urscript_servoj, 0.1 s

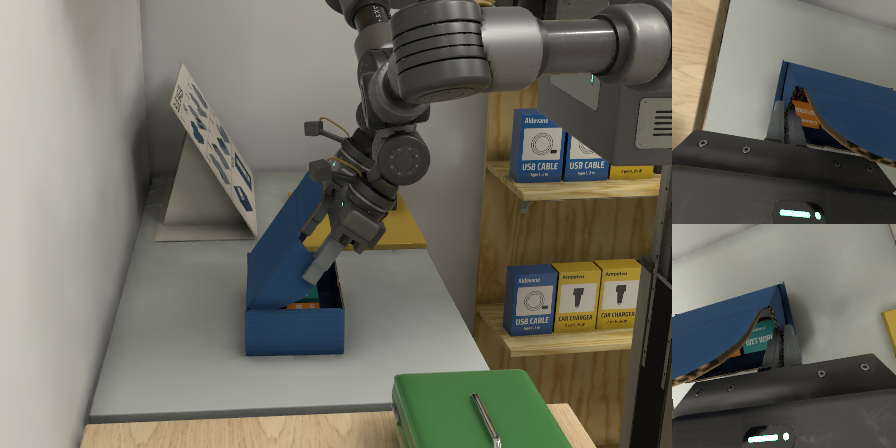R joints 98 -4 -121 106 -71 -33 25, 534 -34 1001, 57 -2 -82, -6 -100 -2, 3. L joints 94 24 -116 118 -66 -42 0, 543 168 1003, 57 -2 -82, -3 -100 1, 3. Torso joints 848. Camera 644 1407 1515, -10 -94 -33, -99 10 1
servoj([1.7111, -0.0654, -2.1036, 1.8485, -1.2408, -0.5679, 0.4392]) # right
rq_move(249) # right
servoj([1.6429, 0.4155, -2.0219, 2.0618, -1.1591, -0.7354, 0.0022]) # left
rq_move(249) # left
set_torso([0.848])

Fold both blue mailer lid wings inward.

servoj([1.6411, -0.1385, -2.1953, 1.8419, -1.2742, -0.7133, 0.5574]) # right
rq_move(255) # right
servoj([1.5443, 0.4130, -2.0695, 2.0703, -1.1039, -0.9446, -0.0137]) # left
rq_move(255) # left
set_torso([0.847])
